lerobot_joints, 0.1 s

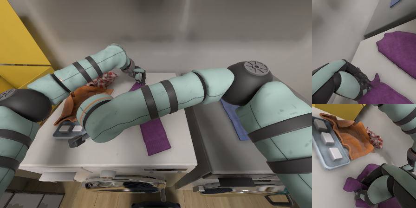R joints 117 21 -78 106 93 -101 125, 444 142 121, 0 0 -100, 94 33 0, 0, tips 14 35 103, 17 48 105, 4 47 104. L joints 97 44 -61 69 99 -71 27, 707 82 121, 0 0 -100, -79 61 0, 0, tips 13 -38 102, 17 -47 104, 5 -46 104. Torso joints 122. Base. Head 0 30. Camera 241 1 462, 68 0 -74, 0 -100 0
{"right_j1.pos": 117.3, "right_j2.pos": 21.0, "right_j3.pos": -78.5, "right_j4.pos": 105.6, "right_j5.pos": 92.6, "right_j6.pos": -101.2, "right_j7.pos": 125.1, "right_grip.pos": 0, "right_thumb_x.pos": 13.8, "right_thumb_y.pos": 34.7, "right_thumb_z.pos": 102.6, "right_index_x.pos": 16.6, "right_index_y.pos": 47.7, "right_index_z.pos": 104.6, "right_middle_x.pos": 4.2, "right_middle_y.pos": 47.1, "right_middle_z.pos": 104.1, "left_j1.pos": 96.7, "left_j2.pos": 44.0, "left_j3.pos": -61.2, "left_j4.pos": 68.6, "left_j5.pos": 99.4, "left_j6.pos": -71.3, "left_j7.pos": 27.2, "left_grip.pos": 0, "left_thumb_x.pos": 12.9, "left_thumb_y.pos": -38.0, "left_thumb_z.pos": 102.0, "left_index_x.pos": 17.5, "left_index_y.pos": -47.3, "left_index_z.pos": 104.3, "left_middle_x.pos": 4.7, "left_middle_y.pos": -45.6, "left_middle_z.pos": 103.6, "t1.pos": 121.6, "forward.pos": 0.0, "left.pos": 0.0, "turn_left.pos": 0.0, "pan.pos": 0.0, "tilt.pos": 29.9}

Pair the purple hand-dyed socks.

{"right_j1.pos": 118.6, "right_j2.pos": 21.4, "right_j3.pos": -77.3, "right_j4.pos": 104.3, "right_j5.pos": 94.5, "right_j6.pos": -101.4, "right_j7.pos": 123.7, "right_grip.pos": 0, "right_thumb_x.pos": 17.1, "right_thumb_y.pos": 61.8, "right_thumb_z.pos": 87.4, "right_index_x.pos": 16.2, "right_index_y.pos": 27.9, "right_index_z.pos": 95.1, "right_middle_x.pos": 4.2, "right_middle_y.pos": 38.4, "right_middle_z.pos": 99.8, "left_j1.pos": 98.1, "left_j2.pos": 44.6, "left_j3.pos": -61.1, "left_j4.pos": 68.7, "left_j5.pos": 101.2, "left_j6.pos": -73.7, "left_j7.pos": 28.0, "left_grip.pos": 0, "left_thumb_x.pos": 16.6, "left_thumb_y.pos": -62.9, "left_thumb_z.pos": 86.9, "left_index_x.pos": 16.5, "left_index_y.pos": -27.7, "left_index_z.pos": 94.3, "left_middle_x.pos": 4.4, "left_middle_y.pos": -37.8, "left_middle_z.pos": 99.4, "t1.pos": 121.7, "forward.pos": 0.0, "left.pos": 0.0, "turn_left.pos": 0.0, "pan.pos": -0.1, "tilt.pos": 29.9}
